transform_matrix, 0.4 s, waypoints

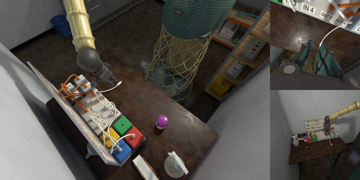R 728 -60 180, -28 1 -96, -5 -100 0, 27. Base. Camera 952 336 801, -36 -35 -86, -65 76 -4
matrix: 0.960 -0.049 -0.277 0.728 -0.048 -0.999 0.013 -0.060 -0.277 0.001 -0.961 0.180; gripper: 0.027
base: 0.000 0.000 0.000

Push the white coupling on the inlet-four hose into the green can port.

matrix: 0.710 -0.006 -0.704 0.670 -0.006 -1.000 0.002 -0.115 -0.704 0.003 -0.710 0.071; gripper: 0.028
base: 0.000 0.000 -0.001
